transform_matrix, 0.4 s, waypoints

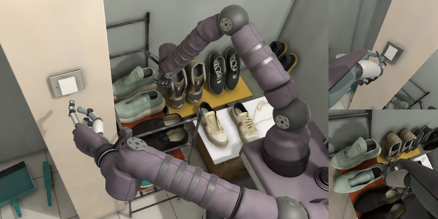R 338 -688 198, 49 22 -84, -67 -52 -53, 0, tips 35 89 106, 29 118 140, 6 32 67, -9 29 61, -21 30 56. L 654 -330 670, -39 -81 -44, -86 49 -13, 0, tips 34 -89 105, 29 -118 140, 5 -32 67, -9 -29 61, -21 -30 56. Camera 726 224 1500, -25 -51 -83, -93 37 6
right matrix: 0.557 -0.669 0.493 0.338 -0.824 -0.521 0.225 -0.688 0.106 -0.531 -0.841 0.198; gripper: 0.000; thumb: 0.035 0.089 0.106; index: 0.029 0.118 0.140; middle: 0.006 0.032 0.067; ring: -0.009 0.029 0.061; little: -0.021 0.030 0.056
left matrix: -0.322 -0.862 -0.392 0.654 -0.326 0.490 -0.808 -0.330 0.889 -0.132 -0.439 0.670; gripper: 0.000; thumb: 0.034 -0.089 0.105; index: 0.029 -0.118 0.140; middle: 0.005 -0.032 0.067; ring: -0.009 -0.029 0.061; little: -0.021 -0.030 0.056

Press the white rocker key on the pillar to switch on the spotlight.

right matrix: 0.541 -0.663 0.517 0.355 -0.833 -0.509 0.218 -0.684 0.119 -0.548 -0.828 0.158; ring: -0.009 0.028 0.062; little: -0.021 0.031 0.057
left matrix: -0.321 -0.862 -0.392 0.651 -0.327 0.489 -0.809 -0.359 0.889 -0.132 -0.439 0.676; thumb: 0.034 -0.088 0.106; index: 0.030 -0.117 0.141; little: -0.021 -0.031 0.057
